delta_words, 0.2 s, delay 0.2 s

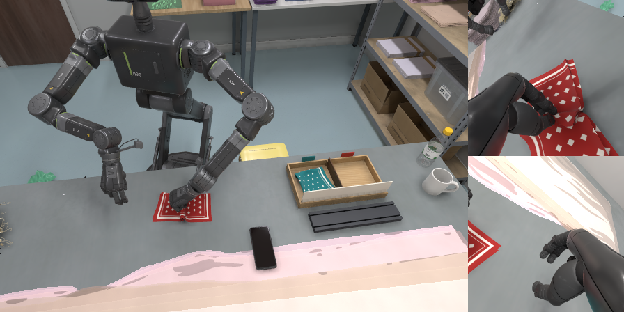R -403 949 597, 0 100 0, 12 0 -99, 40, tips 15 20 124, 24 74 125, 6 74 125, -10 40 66, -21 39 60. L -203 1056 611, 0 100 0, 99 0 11, 0, tips 13 -38 125, 24 -49 125, 6 -52 126, -10 -42 56, -22 -41 51. Base. Camera 1081, 0 77 64, 100 -1 0

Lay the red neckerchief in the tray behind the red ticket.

R away 1 tipaway 0 open 1t500500500r500500500l501500500 L right 5 up 73 away 3 ccw 10t503482494i498508497m500509496r499498499l500500500 B500500500
